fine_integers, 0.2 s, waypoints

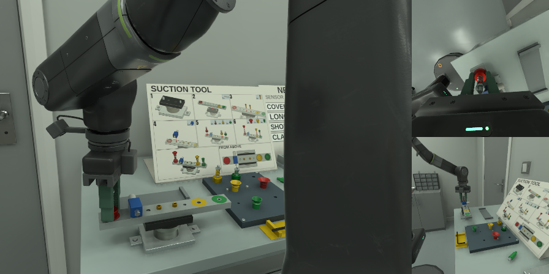R 479 172 83, 0 0 -100, 93 -36 0, 25. Base. Camera 18 194 364, 88 -38 -29, -37 -92 7
47907,17195,8294,-25849,-17813,33,2525,0,0,0

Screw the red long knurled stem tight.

47965,17209,8292,-26766,-16400,44,31,-26,32,11
